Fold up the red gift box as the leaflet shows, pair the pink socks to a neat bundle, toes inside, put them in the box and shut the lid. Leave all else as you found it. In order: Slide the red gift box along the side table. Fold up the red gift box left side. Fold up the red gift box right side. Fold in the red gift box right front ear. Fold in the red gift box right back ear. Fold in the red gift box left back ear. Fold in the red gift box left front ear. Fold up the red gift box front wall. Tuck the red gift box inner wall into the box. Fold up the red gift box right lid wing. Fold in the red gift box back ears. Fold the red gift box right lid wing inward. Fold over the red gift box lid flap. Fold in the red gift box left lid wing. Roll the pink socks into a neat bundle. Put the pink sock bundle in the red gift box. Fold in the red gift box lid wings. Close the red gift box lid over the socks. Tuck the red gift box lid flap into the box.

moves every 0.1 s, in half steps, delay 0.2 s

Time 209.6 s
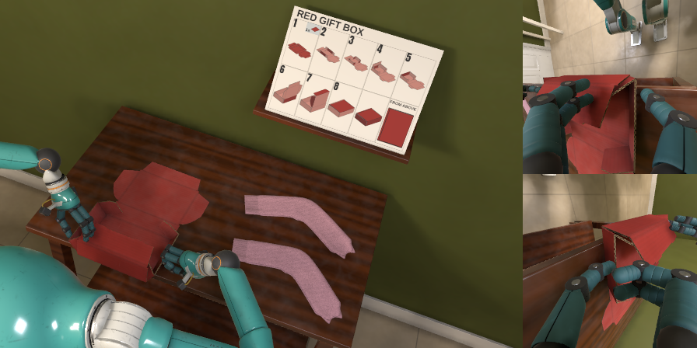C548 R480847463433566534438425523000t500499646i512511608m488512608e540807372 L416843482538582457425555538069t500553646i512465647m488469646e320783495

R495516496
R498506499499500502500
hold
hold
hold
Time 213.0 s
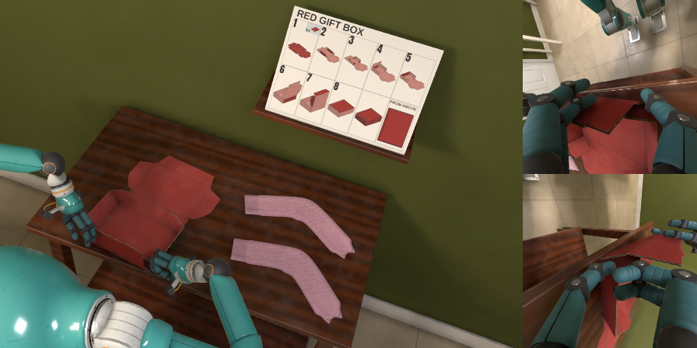C548 R471851463427559535445420521000t500499646i512511608m488512608e536815372 L419843479536582457435556552067t500553646i512465647m488473645e323784497

hold
R504500499499502502500 L494502505506504502500t500493500i500491500m500482502
R507500498499506502500 L487504509513506504500t500501500i500482500m500474502
R507500496500508500500 L484504510515508505500
R507500496500508500500 L484504510515508507500
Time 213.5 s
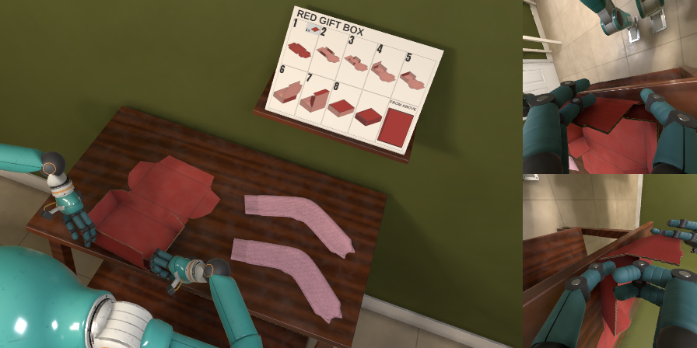C548 R471850463427559536445419522000t500499646i512511608m488512608e536815371 L418844479535584458436554555070t500550646i512461647m488466647e323783497

R509500498500508500500 L484506512515508507500m500495499
R509500498498508499500 L484506512515508505500
R508500500 L488504511514510496500e489486497
R507500504 L492500512510512488500
R506502506499498502500 L494500513509512484500
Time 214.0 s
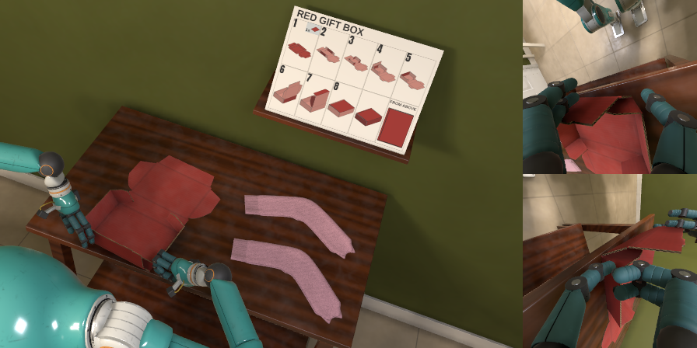C548 R473850463430559540447419526000t500499646i512511608m488512608e537814368 L414845482529590468438544565089t500554646i512447647m488447647e323781497

R504502507 L496500513509512484500
R504502507 L496500513507512483500
R505502506 L496498513507512483500
R504500507498498499500 L497500510507510483500
R503500511 L500500508508508481500
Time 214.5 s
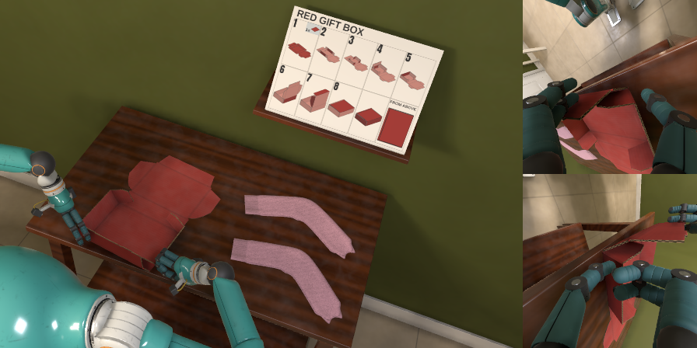C548 R475850464430559540447419526000t500499646i512511608m488512608e537814369 L413845486538588472452545575090t500554646i512447647m488447647e317780494

R500502513 L500502508508508481500
R501502511499498502500 L500502508508508481500
R501500511 L502500509508508481500
R501500511 L502500507507508483500
R498500508 L503502503505506489500
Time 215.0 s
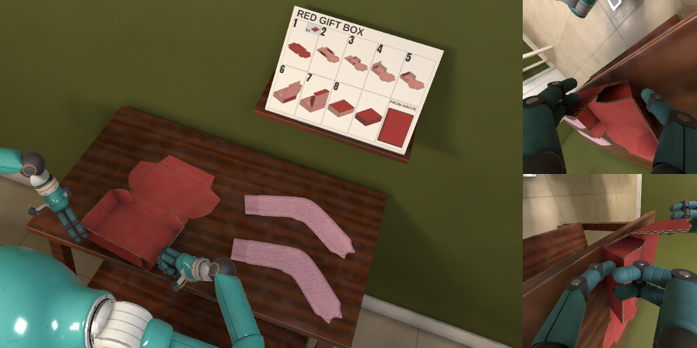C548 R476851467429559538447419526000t500499646i512511608m488512608e537815372 L413845488550583474466546582090t500554646i512447647m488447647e311782490

R494500505498500499500 L506500500502502494500
R494500505 L509500497
R494500505500498500500 L510500495501498498500
R493500504 L510500495
R493500504 L510500495501500498500
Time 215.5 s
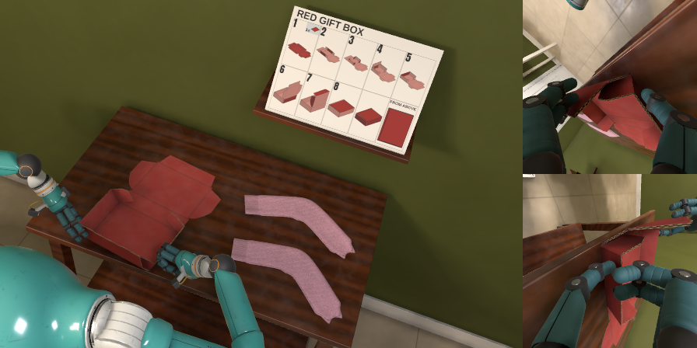C548 R475851469429559537447419527000t500499646i512511608m488512608e536816375 L415845489556579475474546585090t500554646i512447647m488447647e309783489

R493500504 L509500497
R493500504498498501500t500501500 L509500497501500498500
R493498504 L509500497
R493500504500500500500 L508500494
R493500504 L507500496
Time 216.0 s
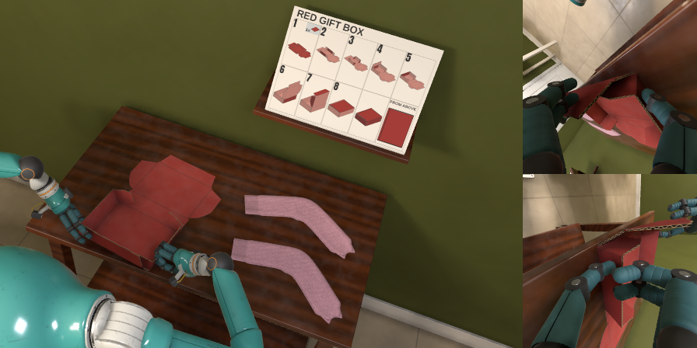C548 R473851470428559536447419526000t500500646i512511608m488512608e536817377 L417845488558578476474546585090t500554646i512447647m488447647e310784490

R493500502 L507500496t500499499
R495500503t500500499 L509500497
R493500504 L509500497
R493500504 L509500497500498500500
R493500504 L507500496
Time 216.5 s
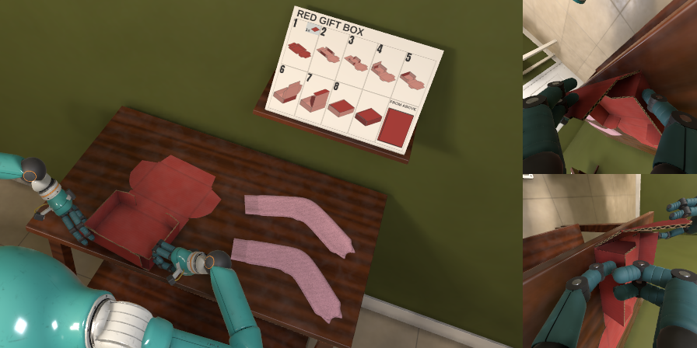C548 R471851471428559536447419526000t500500646i512511608m488512608e536817378 L419845487558578476474546585091t500555645i512447647m488447647e312785491

Rt500501500 Lt500498501
L502500499
Lt500496501
Lt500496501
hold
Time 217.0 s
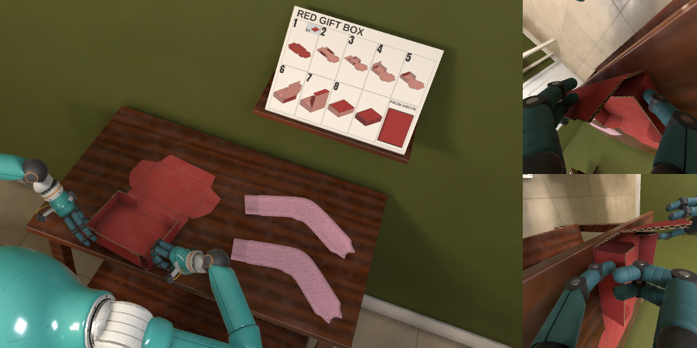C548 R470851471428559536447419527000t500499645i512511608m488512608e535818379 L420845486558578477473545585092t500556645i512447647m488447647e313785491

L504502499498500501500t500495501
R496500501 L507500498497500503500
R495500503t500502500 L507500496t500495501
R493500502 L509502497497500503500
L511500499492496506500t500494501
L512498502487492509500t500493501
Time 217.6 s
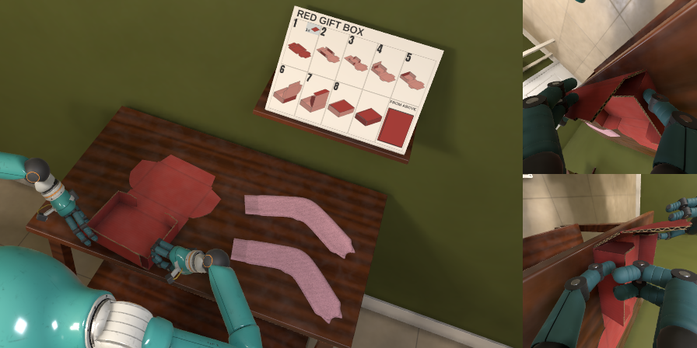C548 R470850471428559536447420527000t500499646i512511608m488512608e535818379 L421845486556579477471545584092t500556645i512447647m488447647e314785492

L512498502485490508500
L514498502485488508500t500492501
L512498502485490508500
Rt500503499 L512498502485492508500t500491501
L512498502485494508500
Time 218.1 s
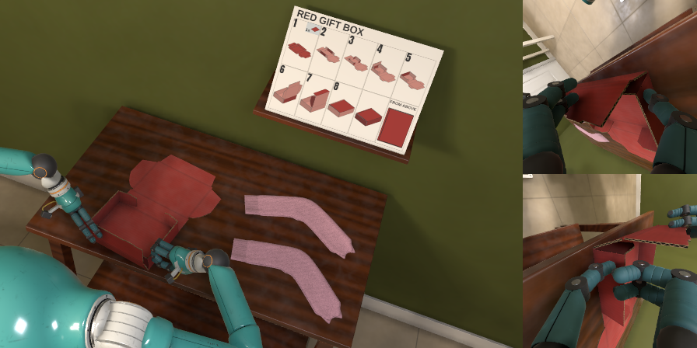C548 R470850471428559536447420527000t500499646i512511608m488512608e536818379 L423844488551582474458550576092t500556645i512447647m488447647e318785494

L512498502483494507500t500490501e524498511
L512498502483492507500
L512500502485492508500
L512500502485492508500t500489501
L511500503483492507500
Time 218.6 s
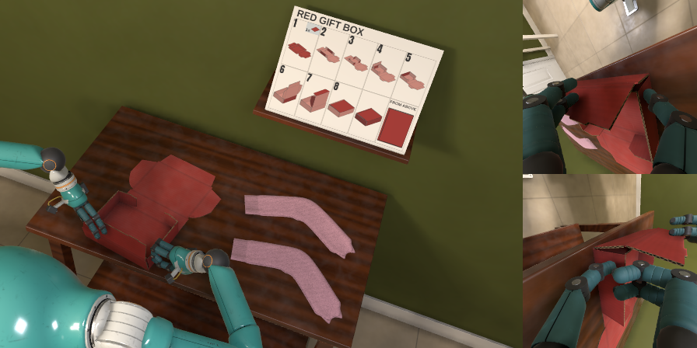C548 R470851471428559536447420527000t500500646i512511608m488512608e536818379 L424843489545583467448555565092t500556645i512447647m488447647e323784497

L511500503483492507500t500488501
L512500502485492508500
L512500502484492510500
L512500502483492507500
Rt500503499 L512500502485492508500
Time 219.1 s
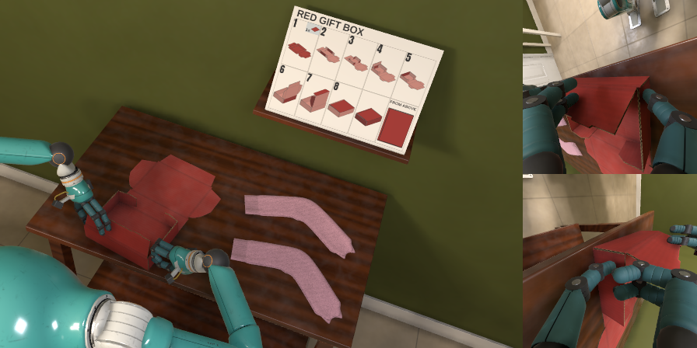C548 R470850471428560536447420527000t500500646i512511608m488512608e536818379 L425843491540583460437556554091t500555646i512447647m488447646e328784498

L512500502487494509500t500488501
L512500502489496509500t500488500
L512500502489496509500t500487500
L513502500489496509500
L513502500489494509500
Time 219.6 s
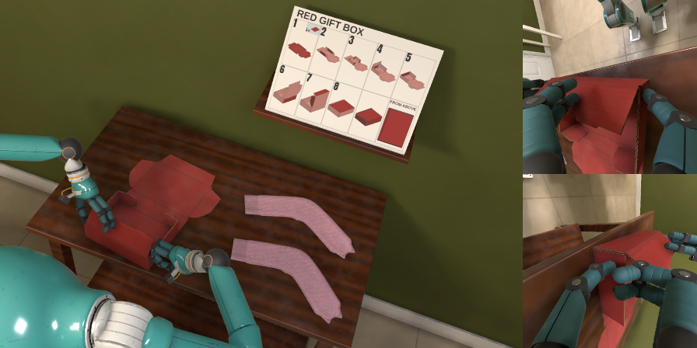C548 R470850471428560536447420527000t500500646i512511608m488512608e536818379 L426843492534582454429554545091t500555645i512447647m488447646e334785500

L513502500491494510500m500499501
L512502502493494510500
L512502502492494512500
L512504502492494512500
L511504499492494512500t500487501m500501500
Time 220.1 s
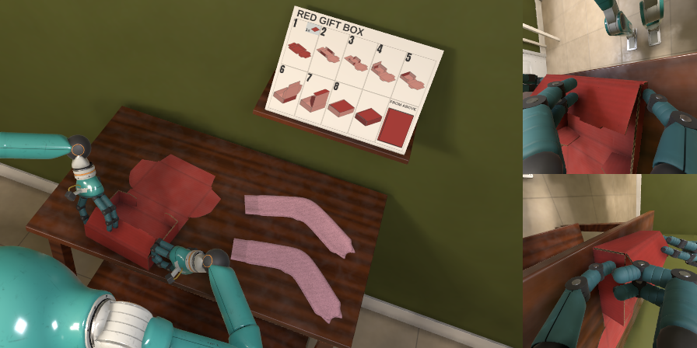C548 R471850471428560536447420527000t500500646i512511608m488512608e536818379 L427844493527582449422549538091t500554645i512447647m488446647e339785501

R494502500t500504499 L511504499492494512500
L511504499494494513500m500502500
L511504499496496513500
L511504499496496513500e529492502
R494500500t500503498 L508506500496496513500m500502500e529492502
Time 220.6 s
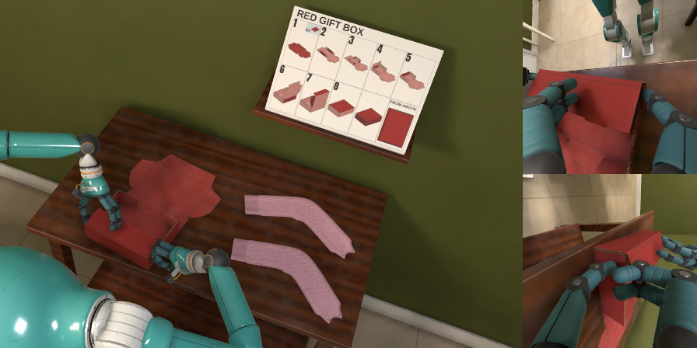C548 R471851471428560536447420527000t500501646i512511608m488512608e536818379 L428845493519582446415542533091t500554646i512447647m488446647e346785502

L508506500496496513500
Rt500503498 L509506498498496514500t500488500m500503500
L509504498498496514500
L509506498497498516500
R496500501 L507508498497500516500t500489500m500504501
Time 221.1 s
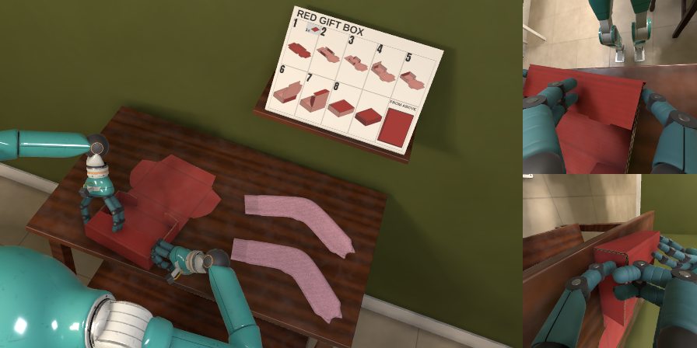C548 R471851471428559536447420527000t500500645i512511608m488512608e535818379 L429846494510582444410532531090t500553646i512447647m488446646e352784503

L507506498499500516500m500504501
Rt500503499 L507506498500498515500t500490500
L507508498498498512500m500504501
L505508497498500512500m500505501
L505508497500500513500t500491500
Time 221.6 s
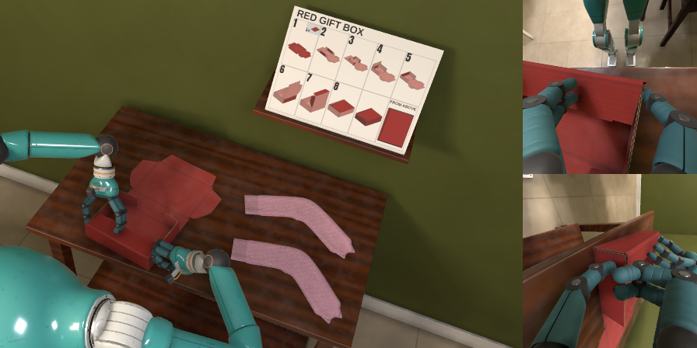C548 R471851471428559536447420527000t500500645i512511608m488512608e535818379 L430847494500582443407522531089t500553646i512447647m488446646e359783503

hold
L505504497
Lt500491500m500505501
hold
Lt500491500m500505501
L505506497505496506500
L507508498510492509500t500491500m500505501
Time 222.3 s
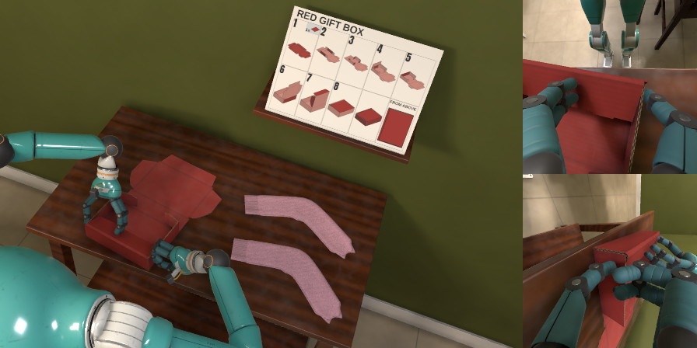C548 R471851471428559536447420527000t500500645i512511608m488512608e536818379 L430847494496582443406517531090t500553646i512447647m488446646e363784502

L508510500513488512500t500491500m500505501
R493500502 L506512502515488513500
Rt500502499 L504510499514490510500m500505501
L504510499512494508500
L504510499509496505500i500501500
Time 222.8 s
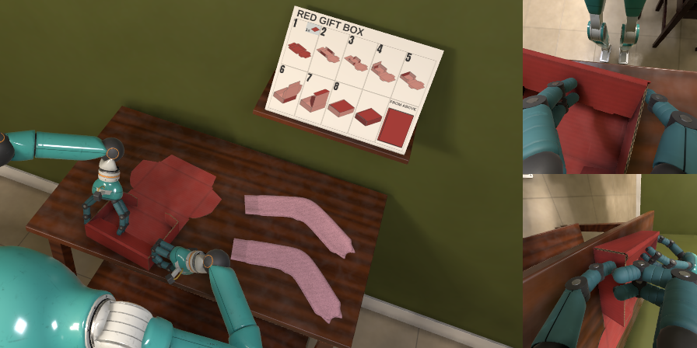C548 R471851471428559536447420527000t500500645i512511608m488512608e535818379 L431849494494586450404508525091t500555645i512447647m488447647e364782502

L502510499509496505500
Rt500503499 L503510497510498507500t500489501m500502500
L503512497510500507500i500503501e515488500
L503512497512500508500t500489501i500504501m500498499
L503512497512500508500m500497499
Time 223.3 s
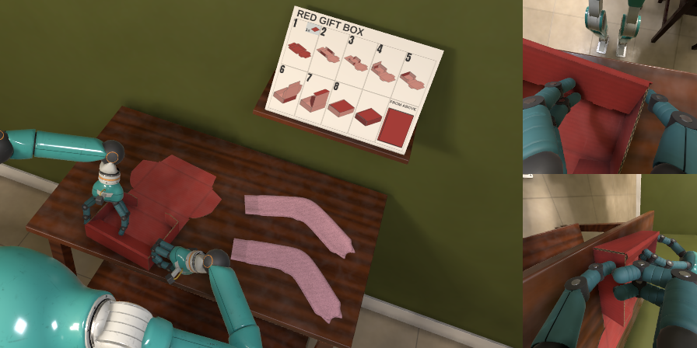C548 R471851471428559536447420527000t500500645i512511608m488512608e536818379 L431849495492590458402501521090t500555645i512445646m488451647e364778503

L504512495513504506500i500505502m500496500
L502512494511506505500t500488501i500506502
Rt500503500 L502512494511506505500
L502512494511506505500i500507501
L500512492511508505500
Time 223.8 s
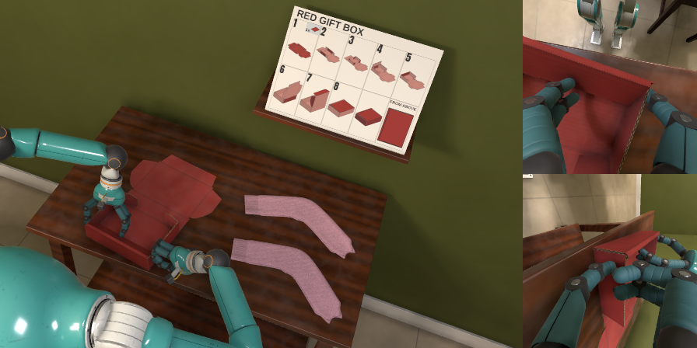C548 R471851471428559536447420527000t500500645i512511608m488512608e536818379 L431850495488593467403496522092t500555645i512444646m488447647e366776503

L500512492509508505500i500507501
L500510492508508502500i500507501
Rt500502499 L500510492508508502500i500507501
L500508492506506502500i500507501
L500508494i500507501
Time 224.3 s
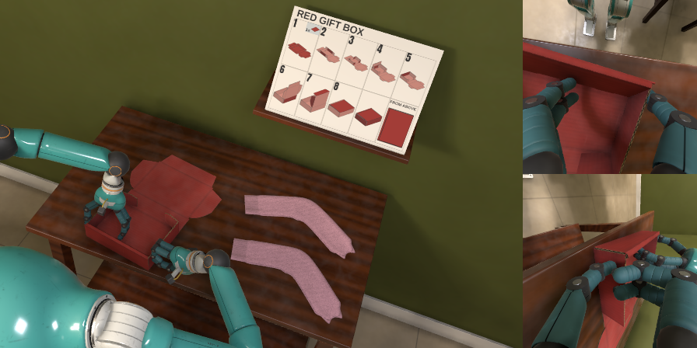C548 R471851471428559536447420527000t500501646i512511608m488512608e536818379 L431851494484596476404490527091t500554646i512446647m488447647e368775502

Rt500502499 Li500507500
hold
Li500507500
L500506492499504502500
L500506492503508503500
L500508492504510501500
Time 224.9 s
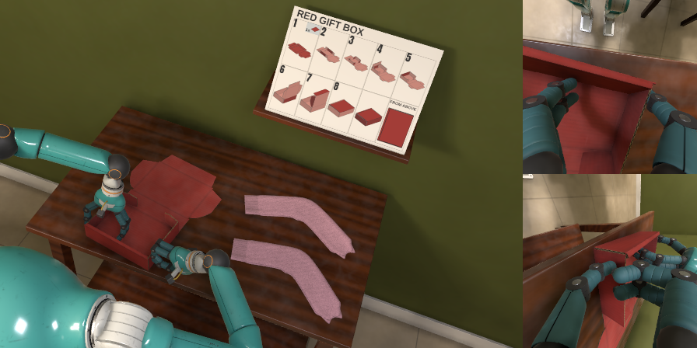C548 R471851471428559536447420527000t500500646i512511608m488512608e536818379 L430852494483596479405489528090t500554646i512447646m488447647e368774502

L500508492504508501500
Rt500502499 L500506492503508503500
L500506492503508503500
L500506492502508501500i500505501
L500506492502508501500
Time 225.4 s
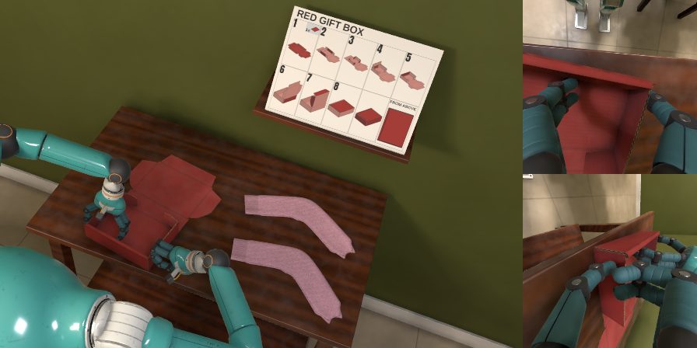C548 R470851471428559536447420527000t500500646i512511608m488512608e536818379 L430852494480597484407486533089t500554646i512448646m488447647e369773502

L500506492
Rt500502499 L500506492t500490500
L500506492i500504501
L500506492
L500506492i500503500
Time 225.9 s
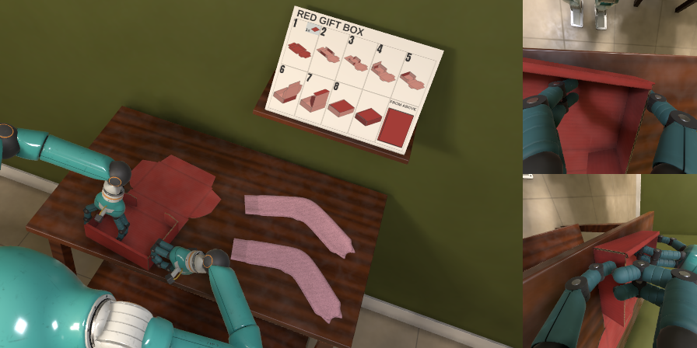C548 R470851471428559536447420527000t500500645i512511608m488512608e536818379 L430853493479597487408485536089t500553646i512449647m488447647e370773502

Lt500491500i500503500
Li500502500
hold
Lt500492501
L502506492498504499500
Rt500502500 Li500501501
L500506492498504501500
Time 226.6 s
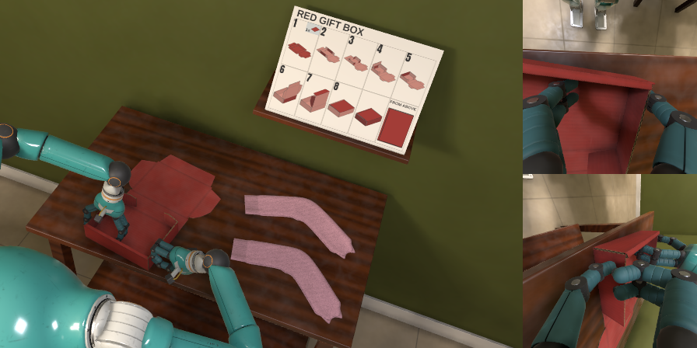C548 R470851471428559536447420527000t500500645i512511608m488512608e536818379 L429853493479597487408484536088t500553645i512449647m488447647e370773502

L500506492498506501500
L502506492498506499500t500492501i500500499
L503506490498506499500i500500499
hold
L503504490498506499500i500499500
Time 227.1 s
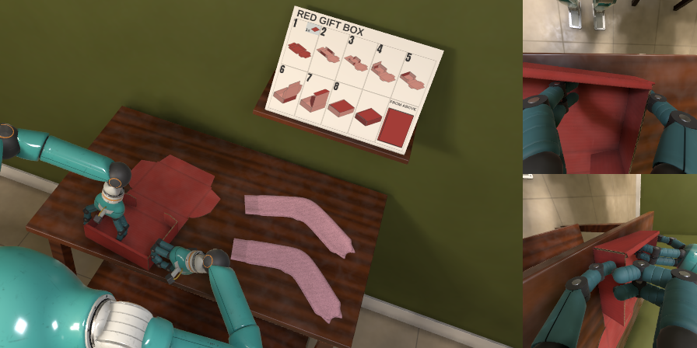C548 R470851471428559536447420527000t500500646i512511608m488512608e536818379 L429853492478597487409484539089t500554645i512449647m488447647e370773502

hold
L502504492498506499500
L502504492i500498501
hold
hold
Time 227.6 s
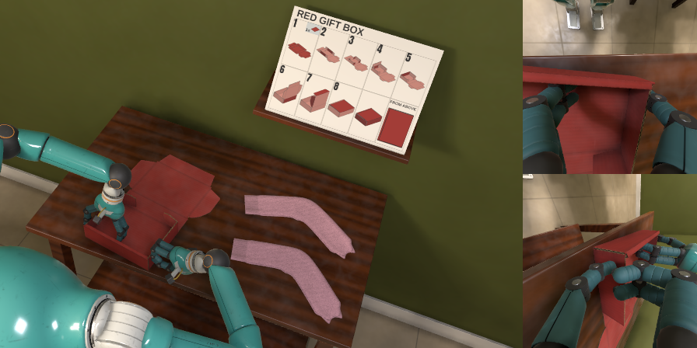C548 R470851471428559536447420527000t500500646i512511608m488512608e536818379 L429853492477597488410484541090t500554646i512448647m488447647e371773502

L502506492i500498500
L502508492
L502512494
L502514494
L502514494i500498500
Rt500501499 L502516494
L502516494
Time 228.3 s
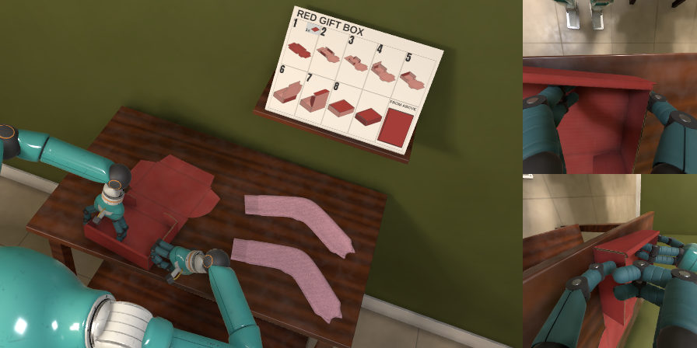C548 R470851471428559536447420527000t500500646i512511608m488512608e536818379 L429854492477597488410484541090t500554646i512447647m488447647e370774502

L502512494i500499499
L500510494
Rt500502499 L500514494t500493500i500500499m500500499
hold
hold
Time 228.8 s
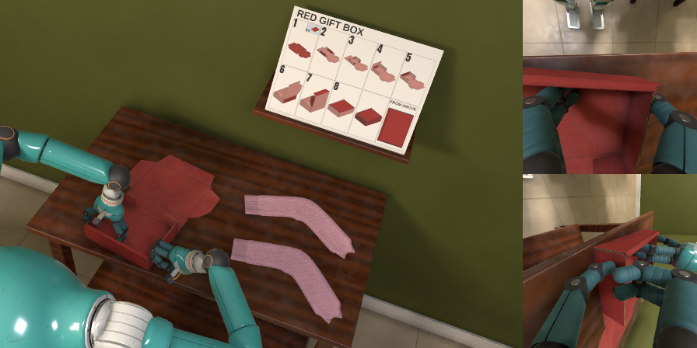C548 R470851471428559536447419527000t500499645i512511608m488512608e536818379 L429855492478597488410485542090t500553646i512446646m488447647e370775502

Lt500493501i500500501
Lt500494501m500500501
Rt500502500
L499512496i500501501
Rt500503500 L499514496m500500501
hold
L499516496
R498498501 L497518495
R501496498498502499500
R504490495497502495500e511478497 L495516496i500501500
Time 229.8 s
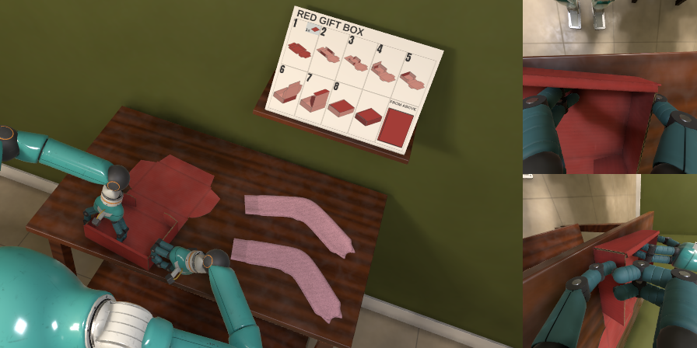C548 R470851471428559536447420527000t500500646i512511608m488512608e536818379 L429856492479597488410486542090t500554645i512447647m488448646e369775502

R505480491497502491500 Lt500494501m500499501
R502474492495502488500t500499500 L495516496m500499502
R498472493493502488500 Lt500495501
R494472498492500485500t500498500 Li500502500
R490474499490500484500
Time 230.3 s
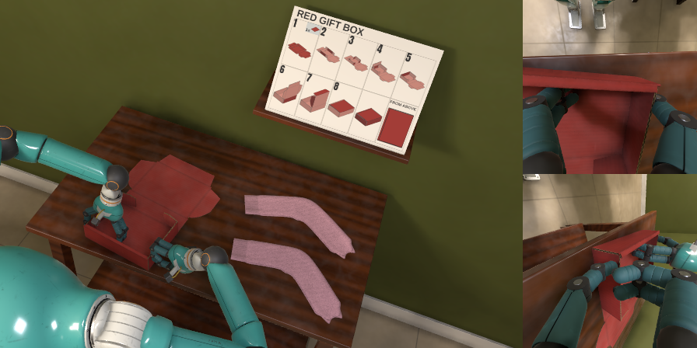C548 R471847469432564536443424530000t500502645i512511608m488512608e538812379 L429856492480597488410487542089t500553646i512446647m488447646e369775502

R483476501490500484500 Lt500496501
R478482504491498483500 Li500503500
R475486507493498483500
R472490508492500485500
R472494510492500485500 Lt500496500
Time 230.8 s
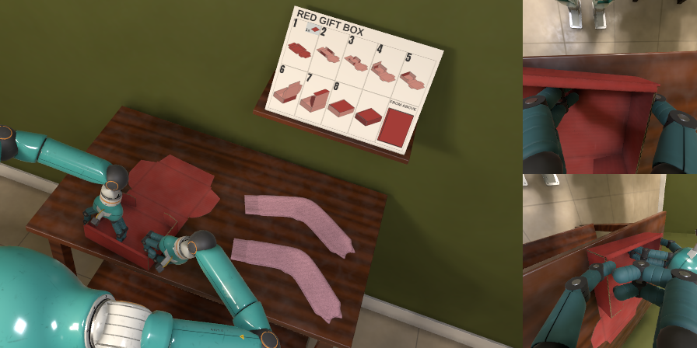C548 R467841469443576530432435535000t500500645i512511608m488512608e541806389 L429856492480597488410487542090t500553646i512446646m488447647e369775502

R473496515492500485500
R473500515492500485500 Lm500499501
R473504515492500485500 Li500503501
R477504514493500488500
R482504511495500490500
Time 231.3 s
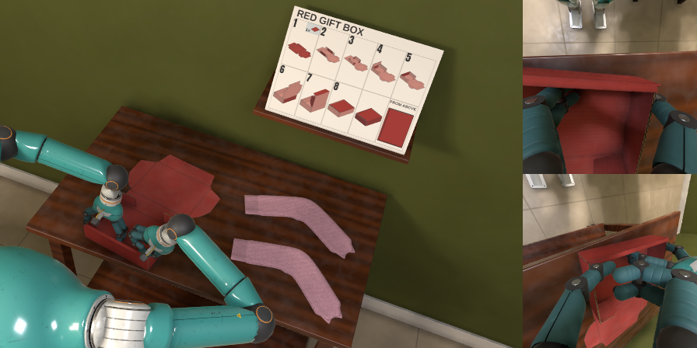C548 R460839472455586524424449540000t500500645i512511608m488512608e537806405 L429856492480597488410487542089t500553646i512446646m488447647e369775502

R489504507495500494500 Lt500497500
R495502503499500498500
hold
Li500504500
Lm500498500
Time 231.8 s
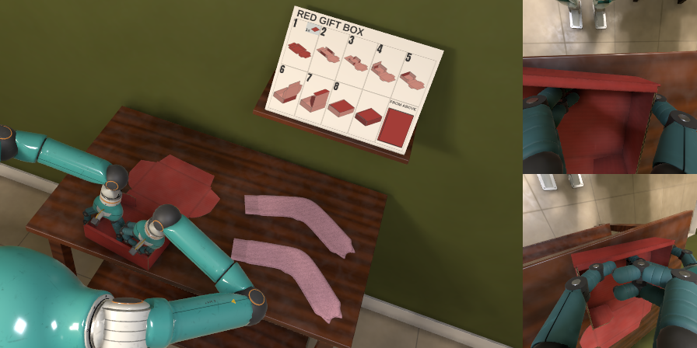C548 R456840474461590520420456542000t500500645i512511608m488512608e533807414 L429856492481597488410487542090t500554646i512447647m488447647e369775502

R502502501 Lt500497500
R502506501
R502508501
R500508500 Li500503500
R499508502 Lm500497501
R499508502
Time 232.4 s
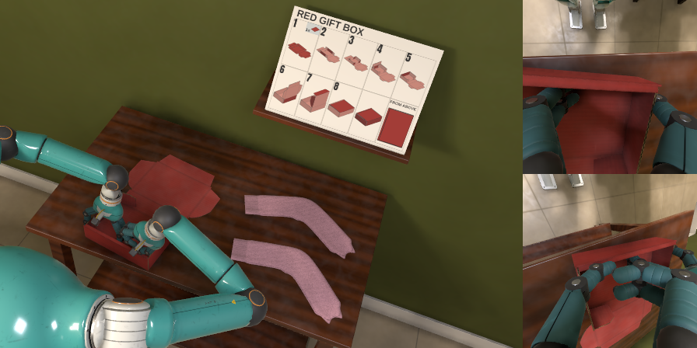C548 R456841474461590521420456542000t500500645i512511608m488512608e533807414 L429856492480597488410487542090t500554645i512447647m488448646e369775502

R500508500
R500506500
R500508500
R500510500
R500510500
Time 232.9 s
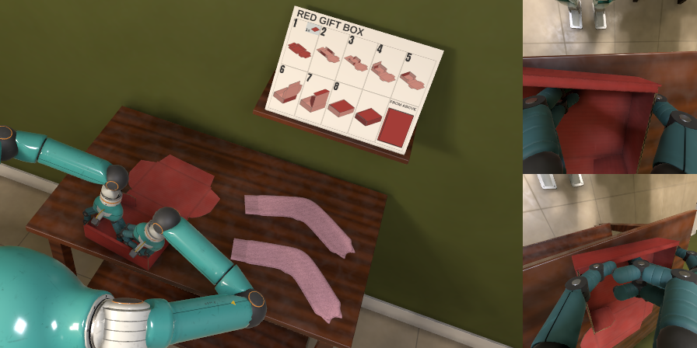C548 R456843474461590521420456542000t500501645i512511608m488512608e533808413 L429856492480597488410487542090t500554645i512447646m488447646e369775502

R499512502t500497502 Li500503501
R499514502t500496503
R499514502t500494504 Lm500497502
R499516502
R499518502t500491505 Lm500496502
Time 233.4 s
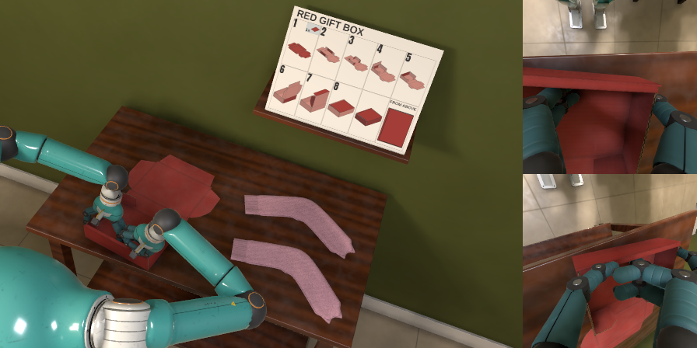C548 R456844474461590521420456542000t500505643i512511608m488512608e533808413 L429856492480597488410487542090t500554645i512447647m488447646e369775502

R499518502t500490506 Lt500497501m500496501
Rt500489506
Rt500488507 Li500503500
Rt500487507 Lm500495500
Rt500486508
R497518503t500484508 Lt500497500
R499520502t500483508
R499522502t500482509
R499524502t500481509 Lm500495500
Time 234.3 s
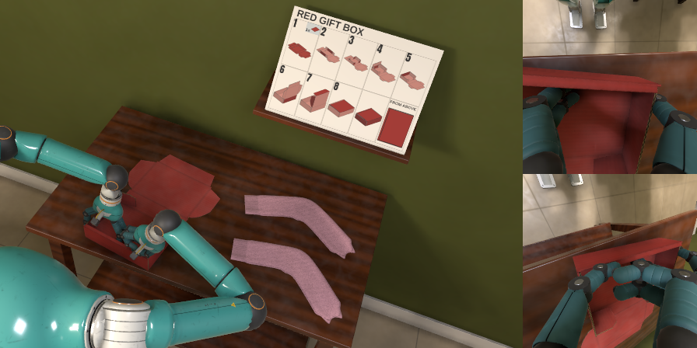C548 R457844474461590521421456541000t500507642i512511608m488512608e533809412 L429856492481597488410487542090t500554646i512447647m488448647e369775502

R499526502t500480510
R499528502t500479510
R502530501t500477510
hold
R502532501t500475511
R502534501t500474511
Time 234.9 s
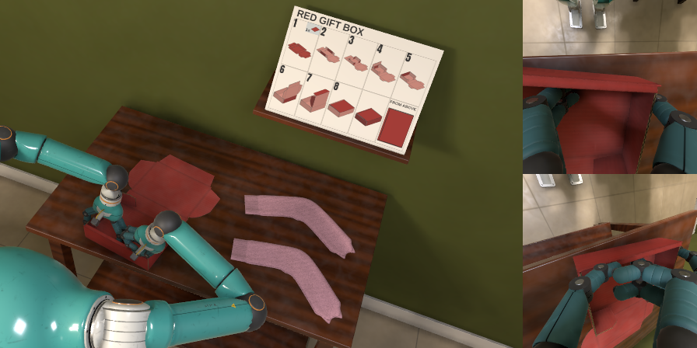C548 R457844474461589522421455541000t500508642i512511608m488512608e533809412 L429856492481597488410487542090t500554646i512447647m488447646e369775502

R502536501t500473511 Li500504500
R502538501t500472512 Lm500495500
R501502504500500500500t500470512 L501502502500500500500
Rt500469512 Lt500498500
R503508503t500469511
Rt500470508 Lt500501500m500501500
